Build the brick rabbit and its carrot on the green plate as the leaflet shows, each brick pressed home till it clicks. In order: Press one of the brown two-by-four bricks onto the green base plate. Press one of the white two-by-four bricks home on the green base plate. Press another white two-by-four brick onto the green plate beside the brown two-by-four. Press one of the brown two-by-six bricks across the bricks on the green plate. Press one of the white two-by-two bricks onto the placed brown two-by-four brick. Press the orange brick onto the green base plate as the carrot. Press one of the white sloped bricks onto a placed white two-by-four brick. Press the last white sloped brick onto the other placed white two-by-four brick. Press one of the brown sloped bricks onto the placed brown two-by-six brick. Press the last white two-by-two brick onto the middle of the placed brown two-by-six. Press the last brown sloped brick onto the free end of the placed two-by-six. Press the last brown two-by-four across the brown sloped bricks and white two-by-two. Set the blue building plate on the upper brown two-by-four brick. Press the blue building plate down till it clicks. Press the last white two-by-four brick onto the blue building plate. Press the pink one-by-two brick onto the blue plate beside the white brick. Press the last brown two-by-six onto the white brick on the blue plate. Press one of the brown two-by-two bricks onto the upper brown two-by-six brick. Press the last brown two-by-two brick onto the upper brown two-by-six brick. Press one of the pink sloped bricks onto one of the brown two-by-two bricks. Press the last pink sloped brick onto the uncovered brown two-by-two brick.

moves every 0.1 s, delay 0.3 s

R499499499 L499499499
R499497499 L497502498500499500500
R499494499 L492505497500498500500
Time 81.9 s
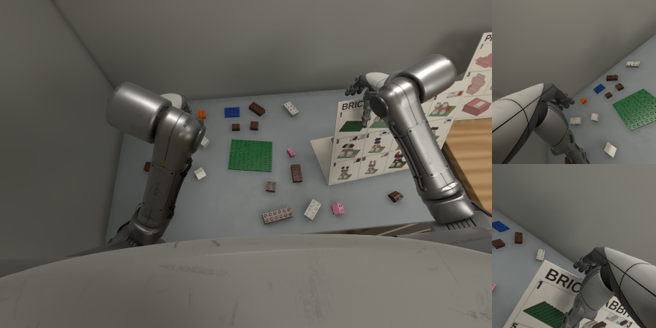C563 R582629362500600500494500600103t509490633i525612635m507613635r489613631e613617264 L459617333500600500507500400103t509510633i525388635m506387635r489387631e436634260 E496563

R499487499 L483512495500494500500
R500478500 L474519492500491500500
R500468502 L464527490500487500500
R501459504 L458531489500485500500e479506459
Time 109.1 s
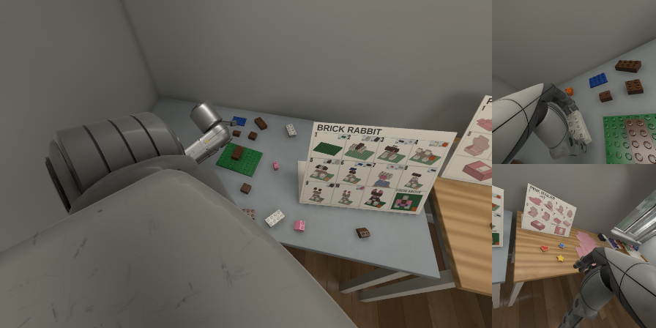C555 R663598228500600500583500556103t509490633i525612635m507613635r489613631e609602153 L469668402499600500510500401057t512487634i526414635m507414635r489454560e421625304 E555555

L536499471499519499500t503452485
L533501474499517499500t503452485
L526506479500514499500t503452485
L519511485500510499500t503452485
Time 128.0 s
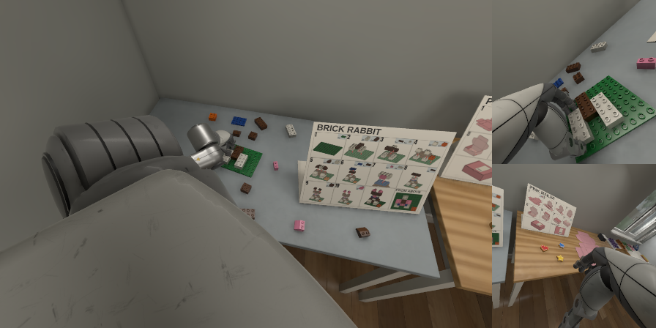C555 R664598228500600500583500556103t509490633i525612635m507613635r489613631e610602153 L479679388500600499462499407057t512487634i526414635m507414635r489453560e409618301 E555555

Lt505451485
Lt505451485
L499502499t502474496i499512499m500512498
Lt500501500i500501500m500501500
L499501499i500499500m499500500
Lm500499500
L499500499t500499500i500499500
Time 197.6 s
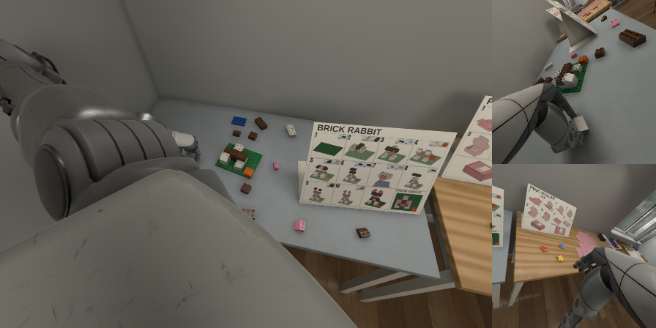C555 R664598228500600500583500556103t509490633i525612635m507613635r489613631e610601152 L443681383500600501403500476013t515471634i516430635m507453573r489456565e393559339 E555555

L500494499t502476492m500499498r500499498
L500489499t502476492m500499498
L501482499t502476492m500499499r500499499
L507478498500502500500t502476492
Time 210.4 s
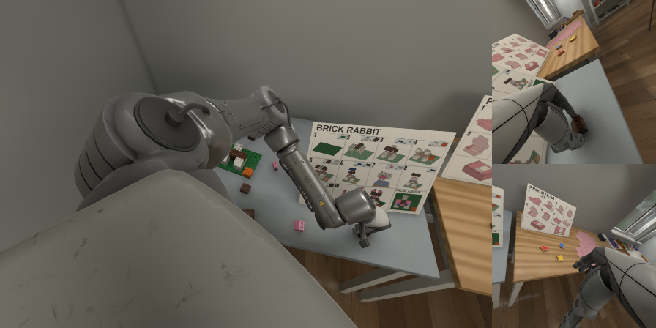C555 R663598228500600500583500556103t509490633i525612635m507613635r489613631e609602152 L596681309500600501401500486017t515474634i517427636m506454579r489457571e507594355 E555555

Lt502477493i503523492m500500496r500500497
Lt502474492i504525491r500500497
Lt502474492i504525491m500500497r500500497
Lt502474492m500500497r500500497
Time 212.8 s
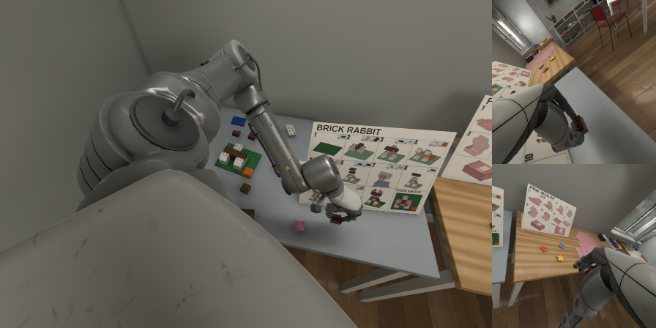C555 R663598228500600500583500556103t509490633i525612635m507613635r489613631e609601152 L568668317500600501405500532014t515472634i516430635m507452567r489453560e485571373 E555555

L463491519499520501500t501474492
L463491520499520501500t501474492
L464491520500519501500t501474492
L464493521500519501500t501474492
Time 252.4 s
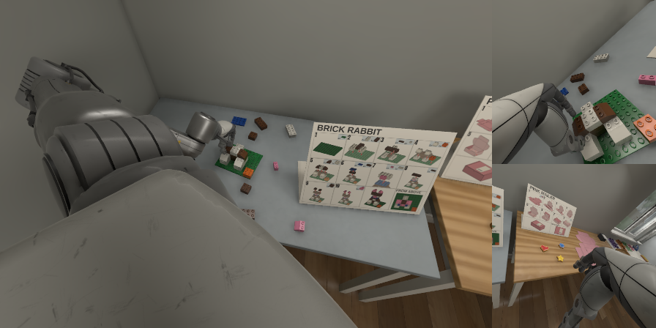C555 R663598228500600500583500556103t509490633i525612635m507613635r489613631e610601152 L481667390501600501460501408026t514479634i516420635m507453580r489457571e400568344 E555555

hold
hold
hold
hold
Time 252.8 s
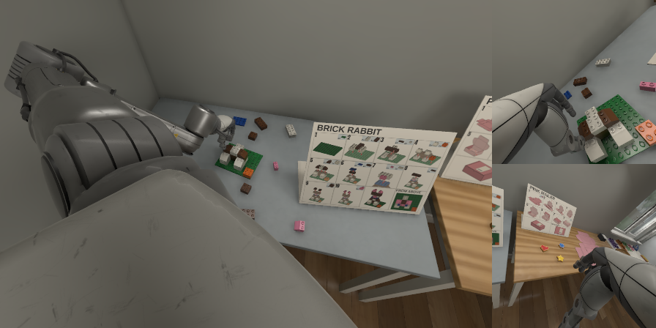C555 R663598228500600500583500556103t509490633i525612635m507613635r489613631e609601152 L481661390501600501460501408025t514479634i516420635m507453580r489457571e400562345 E555555

Lt500500501i500498501m500500501
Lt499507502i501490502m499499512
Lt497518502i504479502m498486536
Lt496526500i504478500m498454550
Lt497523497i506482497m500440538
Li506489497m502454516
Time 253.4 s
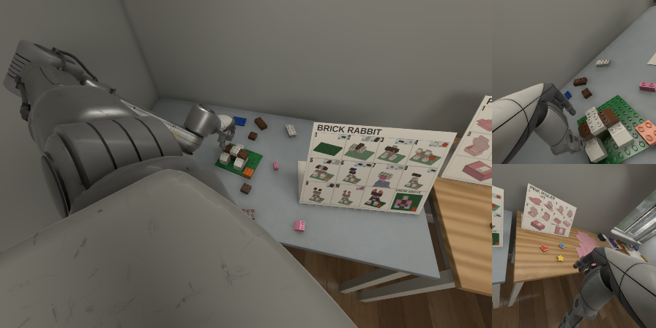C555 R663598228500600500583500556103t509490633i525612635m507613635r489613631e610601152 L482661390501600501460501408041t512487636i518407638m506451598r489457571e400562345 E555555

Lm502476501
hold
hold
L499496500t500497501i500498499m500505500
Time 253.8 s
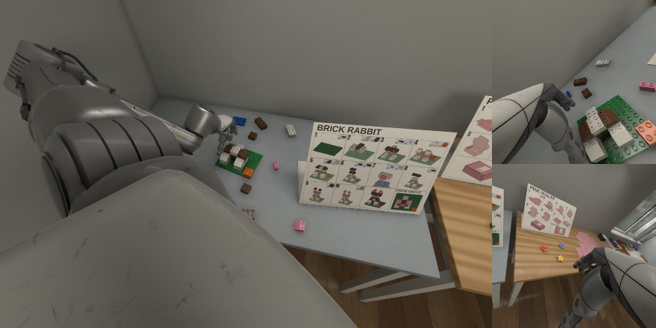C555 R663598228500600500583500556103t509490633i525612635m507613635r489613631e610601152 L482661390501600501460501408101t509509633i525393636m506391636r489457571e400562345 E555555

L499493503t501494501i500502499m500509500
L500493512500503500500t501491501i500505499m500511501
L500495522500506500500t502490500i500506499m500510500e510488512
L501499535500510500500t502491500i500507499m500510500
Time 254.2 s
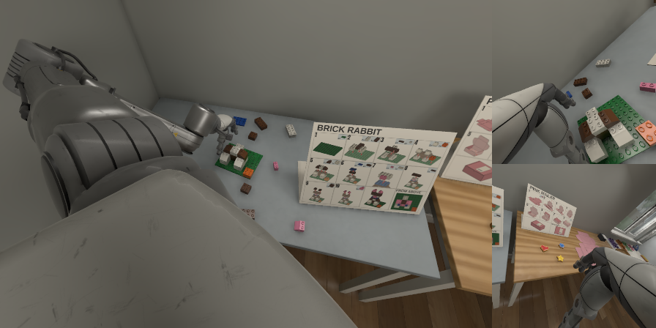C555 R663598228500600500583500556103t509490633i525612635m507613635r489613631e610601152 L482660390501600501460501408097t509507634i525394637m506393635r489457571e400561346 E555555

L503503544500512500500t502491500i500508500m500510500
L507507548500514500500t502491500i501509500m500511500
L512509548500515500500t502490500i501510500m500511500
L520509545500516500500t502490500i500511500m500511500
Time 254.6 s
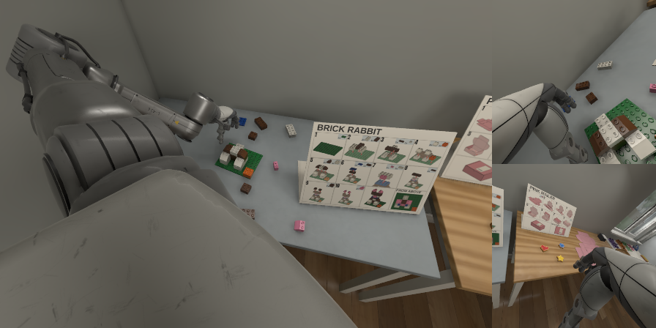C555 R663598228500600500583500556103t509490633i525612635m507613635r489613631e610601152 L482660401500600500451501413076t511496634i525402635m506404635r489457571e403557350 E555555

L527509541500516500500t502490500i500510500m500505500
L535508535501516500500t500497500i500505500m500503500
L542508529501515500500t500497500i500503500
L545508523501514500500i500502500m500502500
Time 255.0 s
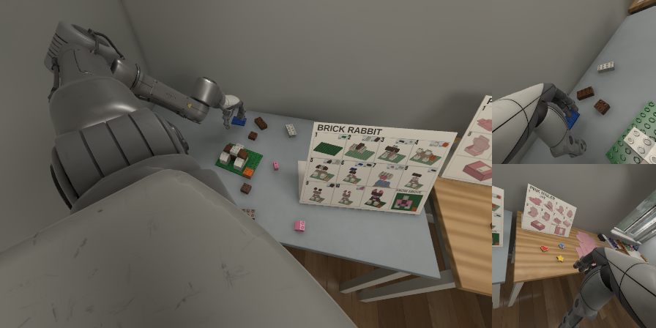C555 R663598228500600500583500556103t509490633i525612635m507613635r489613631e610601152 L488664420500600499433500426050t513483634i526415636m506419635r489457571e414559358 E555555

L545508518501513500500t501489498i499507499m500506498r500500498
L539508513501511501500t500499500i500501500m501500500r500500501
L530508509501509501500r500500501
L517507504i500497500m500497501
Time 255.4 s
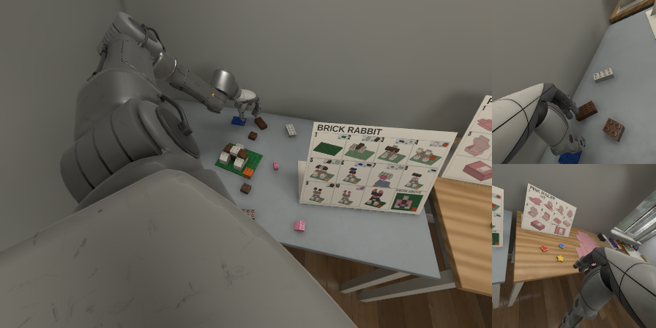C555 R663598228500600500583500556103t509490633i525612635m507613635r489613631e609601152 L504668432501600499419500441042t514479634i526421636m506421635r489457571e435561369 E555555

L508506500500502500500
L502503499500501500500
hold
hold
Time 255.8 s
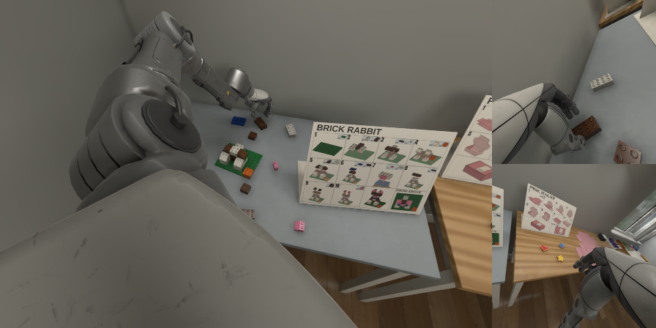C555 R663598227500600500583500556103t509490633i525612635m507613635r489613631e609601152 L515673436500600500413500450041t514478634i525421635m507420635r489457572e453563374 E555555

L499499498
hold
hold
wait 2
L499502498
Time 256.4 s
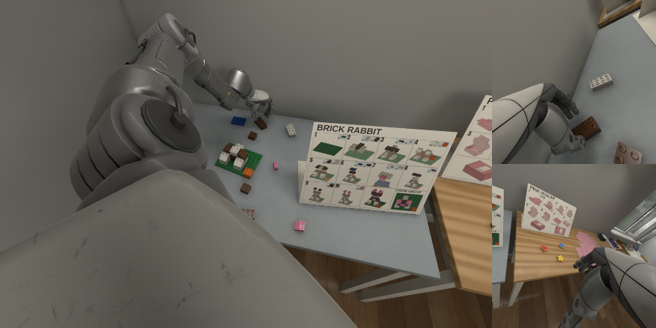C555 R663598227500600500583500556103t509490633i525612635m507613635r489613631e609601152 L516673436500600500413500451041t514478634i525421635m507420635r489457572e454563374 E555555

L499506498
L500510498
L500511499
L500511499
L500509498
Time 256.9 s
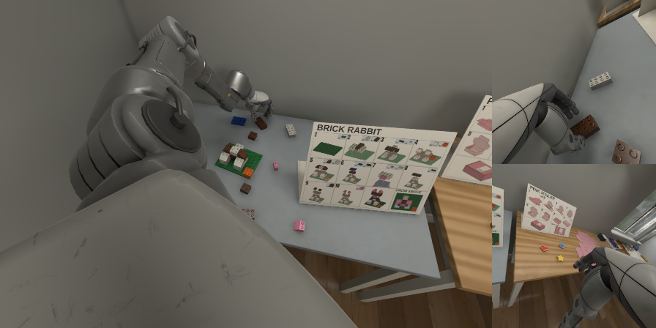C555 R663598228500600500583500556103t509490633i525612635m507613635r489613631e609601152 L515675436500600500413500451041t514478634i525421635m507420635r489457572e455564374 E555555

L499506498
L499504498
L500501499
hold
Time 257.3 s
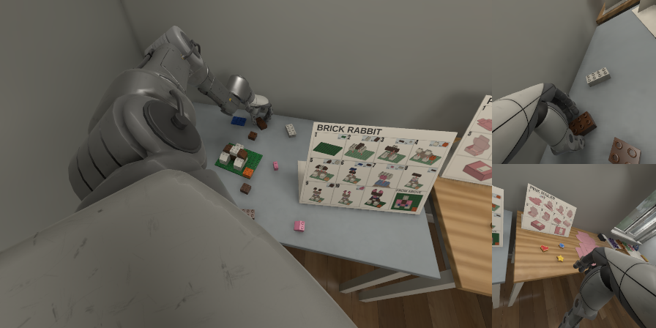C555 R663598227500600500583500556103t509490633i525612635m507613635r489613631e609601152 L515679436500600500413500451041t514478634i525421635m507420635r489457572e456569373 E555555

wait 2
Lt501495500i500503500m500503500
L499499499t501494500i500504500m500505500
Lt501494500i500504500m500505500
L500500498t501495500i500504500m500505500
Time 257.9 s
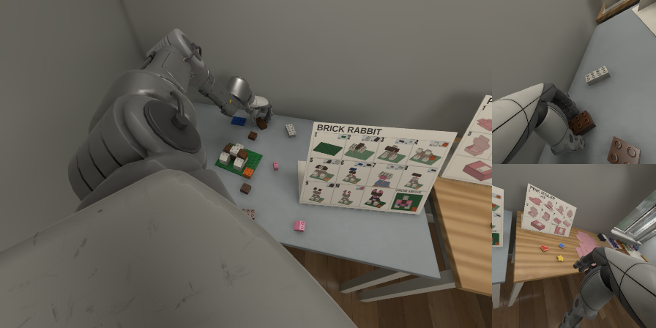C555 R663598227500600500583500556103t509490633i525612635m507613635r489613631e609601152 L516680436500600500413500451041t514478634i525421635m507421635r489457572e457570373 E555555

L500499498t501496500i500504500m500505500
Lt500501500i500504500m501500500
Lt501492498m500504498r500500499
Lt503474491i499510497m499512495r500500497
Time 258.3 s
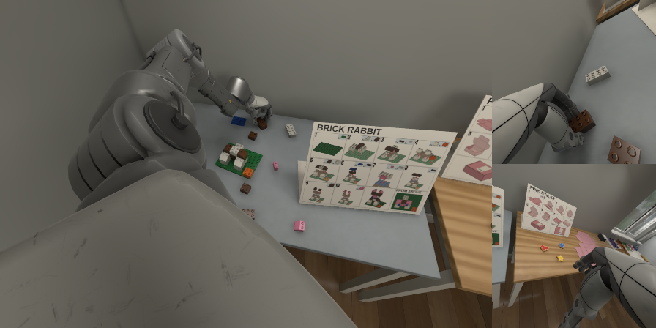C555 R663598227500600500583500556103t509490633i525612635m507613635r489613631e609601152 L516681436500600500413500451030t515472634i525425635m507426635r489457572e457570373 E555555

Lt505459483i498518494m499519492
Lt505457479i497521492m499522490r500500497
Lt505458480i497522492r500500497
Lt505458480m499523490r500500497
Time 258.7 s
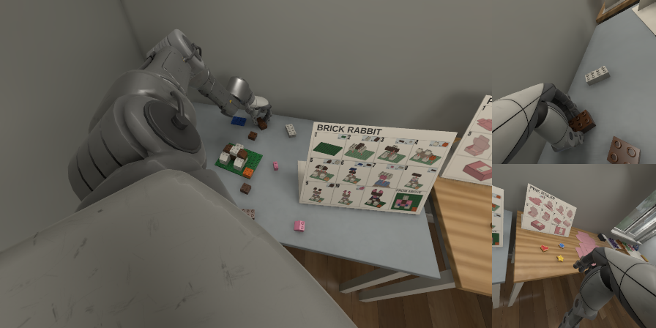C555 R663598227500600500583500556103t509490633i525612635m507613635r489613631e609601152 L516681436500600500413500451026t515470634i526427635m507427635r489457569e457570373 E555555

L500499499t505458480r500500497
L499499499t505458480r500499497
Lt505458480r500499497
Lt505458480r500499497
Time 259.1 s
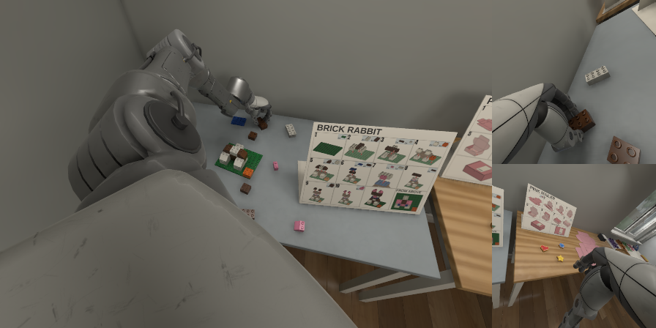C555 R663598227500600500583500556103t509490633i525612635m507613635r489613631e609601152 L516681436500600500413500451025t515469634i525427635m507427635r489457566e457570373 E555555

L500497498t505458480r500499498
L500494498t505458480r500499498
L501489496500499500500t505458480r500499499
L503485492t505458480r500499499
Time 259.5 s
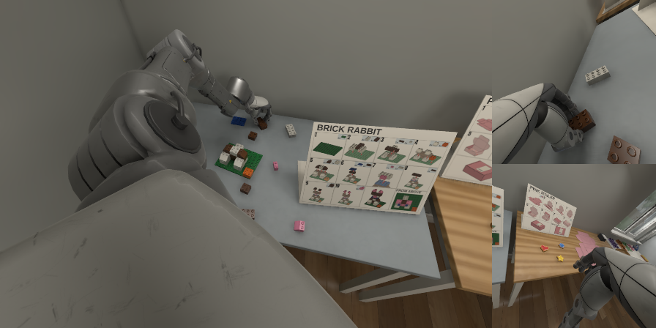C555 R663598227500600500583500556103t509490633i525612635m507613635r489613631e609601152 L515681436500600500413500451025t515469634i525428635m508427635r489455562e457570373 E555555

L508484482500497500500t505458480
L515483471500495500500t505458480
L520485460500493500500t505458480
L523486453500492500500t505458480e474509490
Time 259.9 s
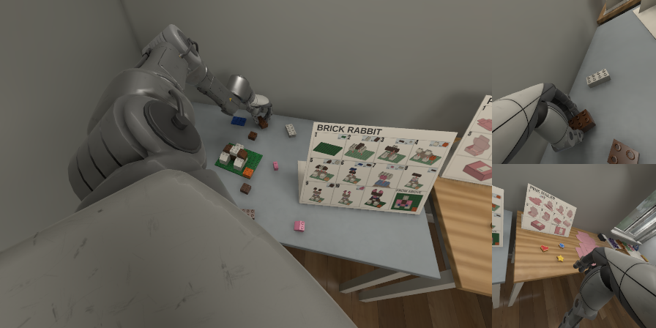C555 R663598227500600500583500556103t509490633i525612635m507613635r489613631e609601152 L516677434500600500413500450025t515469634i525428635m508427635r489454560e454567373 E555555

L522487449500490500500t505458480e480511491
L519487447500489499500t505458480e484510492
L510487448500488499500t505458480e483509491
L498485451500487499500t505458480
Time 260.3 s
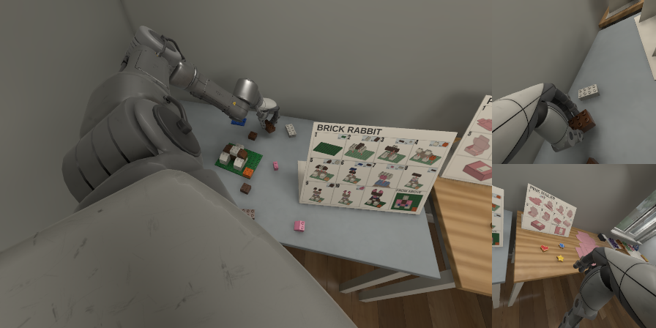C555 R663598227500600500583500556103t509490633i525612635m507613635r489613631e609601152 L523672420499600500418499442025t515469634i525428635m508428635r489454560e443568370 E555555

L483485456499487500500t505458480
L469485463499487500500t505458480
L458486472499487500500t505458480
L450488481499488500500t505458480e470473491
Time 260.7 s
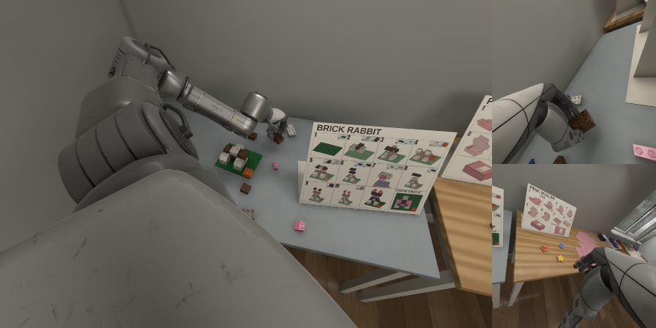C555 R663598228500600500583500556103t509490633i525612635m507613635r489613631e609601152 L528666400500600501430501429025t515469634i525428635m508428635r489454560e434571366 E555555

L445490488499489501500t505458480
L443491493499490501500t505458480
L448494496500491501500t505458480
L456499498500493501500t505458480
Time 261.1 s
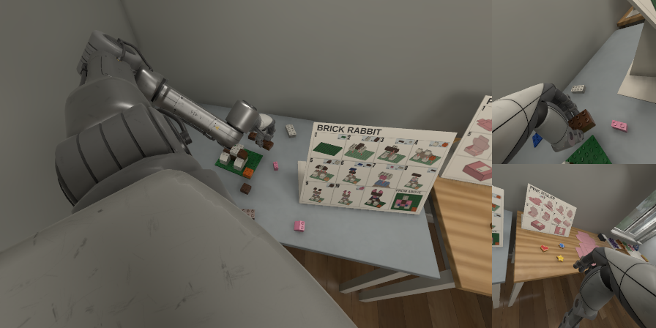C555 R663598228500600500583500556103t509490633i525612635m507613635r489613631e609601152 L513660389501600500444501417025t515469634i525428635m508428635r489454560e422564362 E555555

L469505498500495500500t505458480
L482510499t505458480
L492511499t506458480
L497509499499500501500t506458480
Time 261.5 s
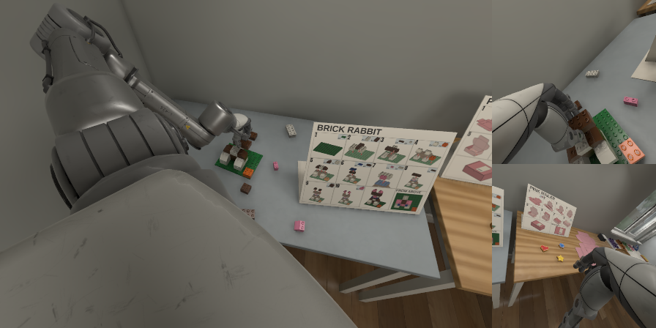C555 R663598228500600500583500556103t509490633i525612635m507613635r489613631e610601152 L491658387500600500455500411025t515469634i525428635m508428635r489454560e412551357 E555555

L499504499t506458480
Lt506458480
Lt506458480
Lt506458480
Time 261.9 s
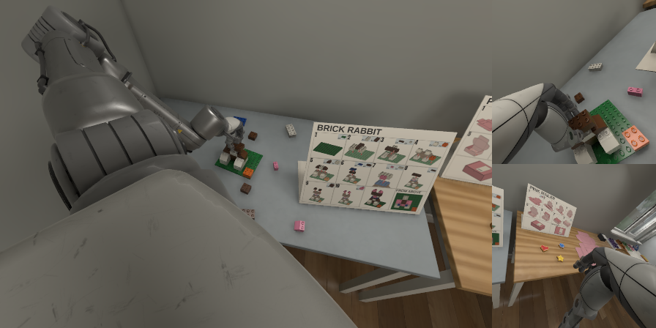C555 R663598228500600500583500556103t509490633i525612635m507613635r489613631e610601152 L488662386500600500457500410025t515469634i525428635m508428635r489454560e411553356 E555555

Lt506458480
Lt506458480
Lt506458480
Lt506458480
Lt506458480
L499501498501499500500t506458480
L498503498501499499500t506458480
L498504498t506458480
L498503499t506458480
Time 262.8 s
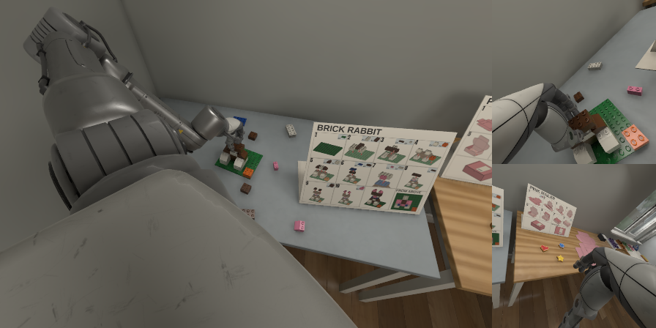C555 R663598228500600500583500556103t509490633i525612635m507613635r489613631e609601152 L488662386500600500457500410025t515469634i525428635m508428635r489454560e411554356 E555555

Lt506458480
L500500500t506458480
Lt506458480
L501499499t506458480
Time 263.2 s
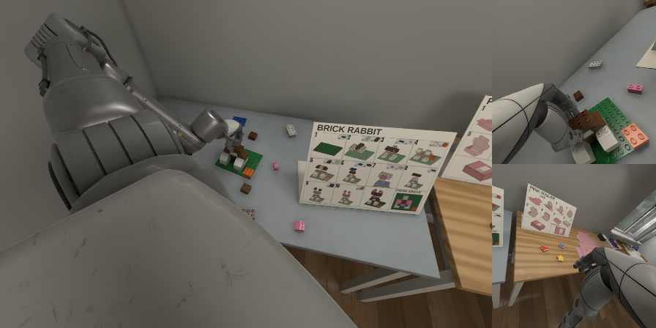C555 R663598228500600500583500556103t509490633i525612635m507613635r489613631e610601152 L488664386501600500457500410025t515469634i525428635m508428635r489454560e410555356 E555555

L501499497t506458480
L500499496t506458480
L498499497t506458480
L497499500t506458480e501498501
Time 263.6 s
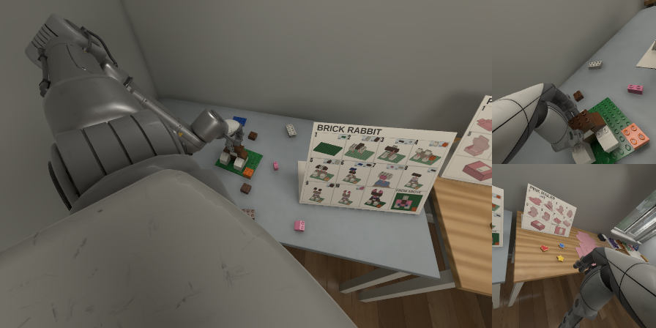C555 R663598228500600500583500556103t509490633i525612635m507613635r489613631e609601152 L488664386501600500457500410025t515469634i525428635m508428635r489454560e410556356 E555555

L498501501t506458480e501500501
L500504501t506458480e503506501
L501506499t506458480e502509500
L500509499t506458480e500509499
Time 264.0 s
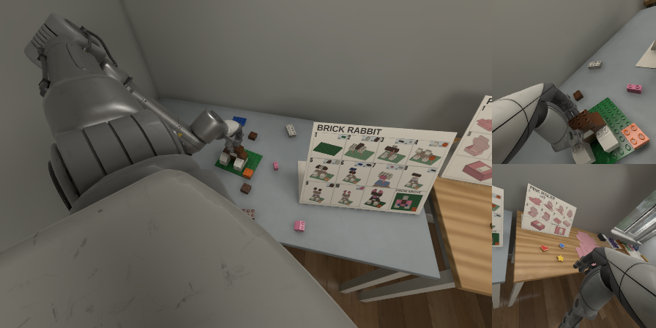C555 R663598228500600500583500556103t509490633i525612635m507613635r489613631e609601152 L487664386501600500457500410025t515469634i525428635m508428635r489454560e410556356 E555555

L499511499t506458480e500512498
L499514499t505457480m498522491e500513498
L499514499t505457480
Lt506457479m498521491
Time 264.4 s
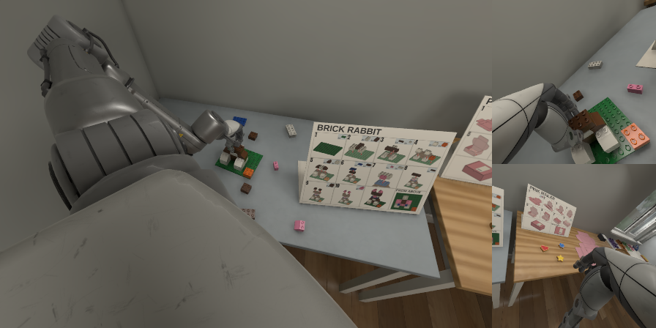C555 R664598228500600500583500556103t509490633i525612635m507613635r489613631e610602153 L488665387501600501457501410025t515469634i525428635m508428635r489454560e411557357 E555555

L499510498t506457479
L499507498t506457479
L499505499t506457479
L499502499t506457479
L499501498t506456479
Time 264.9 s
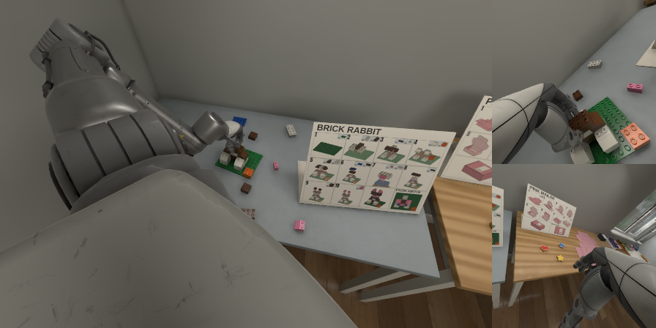C555 R664598228500600500583500556103t509490633i525612635m507613635r489613631e610602153 L488666387501600501457501410025t515470634i525429635m507428634r489454560e411558357 E555555

L499501498t506456479
Lt506456479
Lt506456479
Lt506457479
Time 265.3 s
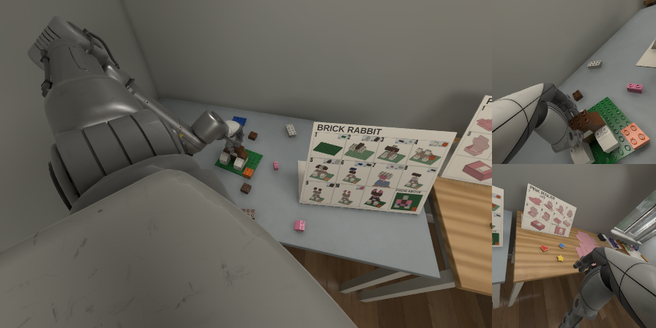C555 R664598228500600500583500556103t509490633i525612635m507613635r489613631e610601153 L488665387501600500457501410025t515470634i525429635m507428634r489454560e411557356 E555555

Lt502476492i499511497m499511496
Lt500500501i500501500m500501500
L499500499t500501500i500499500m500499500
hold
Lt500500499i500499500m500499500
hold
L499500498t499504500i500495500m500495500r500500501
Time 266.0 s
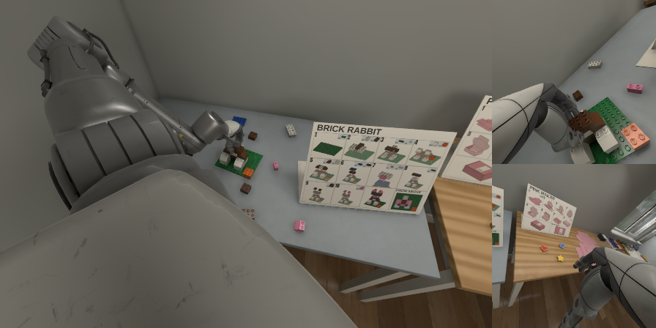C555 R663598228500600500583500556103t509490633i525612635m507613635r489613631e609601152 L488665386501600500457501410029t515472634i525427635m507427635r489454560e411557356 E555555

Lt499508500i500491500m500492500r500502505
Lt499506500i500493500r500501506
Lt500502500i500497500m500498500r500501506
Li500501500m500501500r500501506
Li500502500
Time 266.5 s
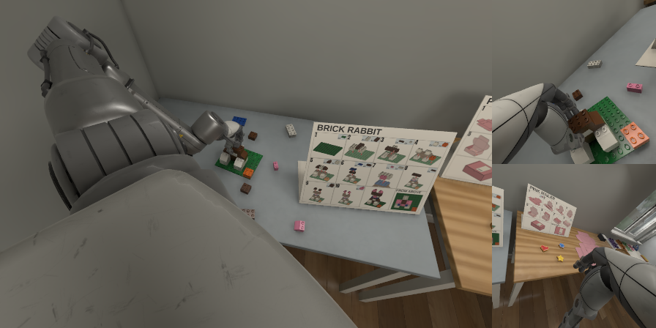C555 R663598228500600500583500556103t509490633i525612635m507613635r489613631e610601152 L488666386501600500457500410038t514476634i525421635m507422635r489455562e411557356 E555555

L500498499r500501503
hold
L499496499
L499492499
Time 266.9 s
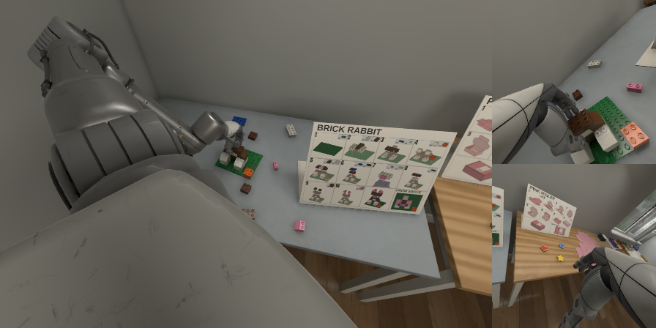C555 R663598228500600500583500556103t509490633i525612635m507613635r489613631e609601152 L488666386501600500457500410042t514478634i525419635m507420635r489456570e411557356 E555555

L499486499
L500481499
L500481500
L500484500
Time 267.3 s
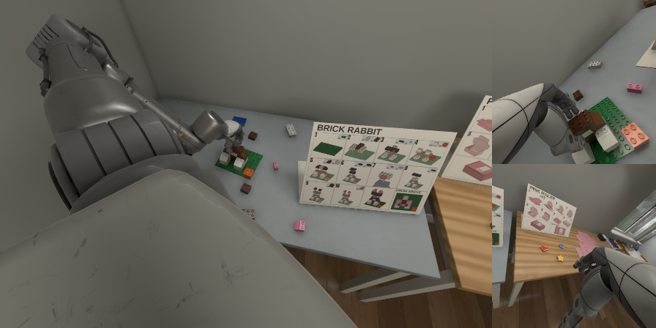C555 R663598228500600500583500556103t509490633i525612635m507613635r489613631e610601152 L488664386501600500457500410042t514478634i525420635m507420635r489457571e411555356 E555555

L499489499
hold
hold
hold
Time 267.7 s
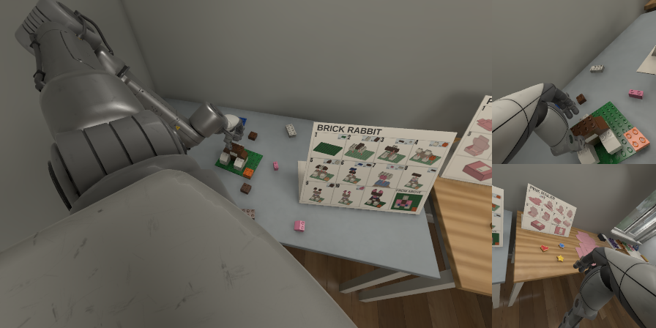C555 R663598228500600500583500556103t509490633i525612635m507613635r489613631e609601152 L488657386501600500457501410042t514478634i525420635m507420635r489457571e411548357 E555555

hold
L500499499m500500501
Lt499503501i499495502m499505498
Lt498513502i497485503m498521486
Lt496523501i495477501m499528468
Lt496526498i494476497m501524454
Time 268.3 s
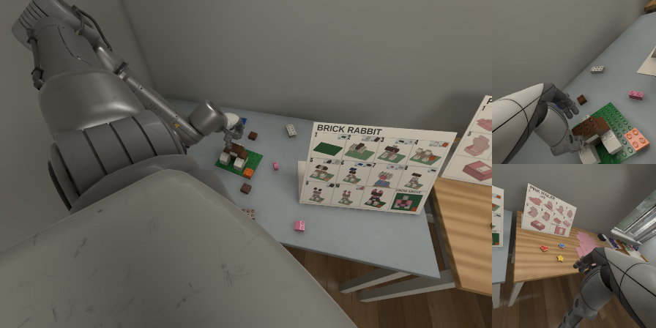C555 R663598228500600500583500556103t509490633i525612635m507613635r489613631e610601152 L488656386501600500457500410042t514479634i525420635m507420635r489457571e411547357 E555555

Lt497518497i494484496m501512467
Lm501503482
Lm500500493
hold
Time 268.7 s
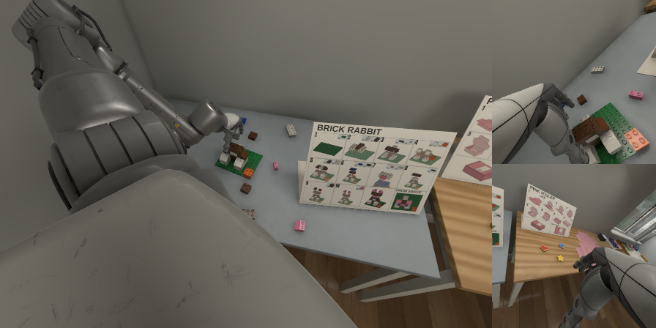C555 R663598228500600500583500556103t509490633i525612635m507613635r489613631e610601152 L488656386501600500457500410069t509507634i518390635m506453588r489457571e411547357 E555555

hold
L499497500t501495501i500507502
L499494503t501492501i500511502
L500494510500498500500t502490501i500513501
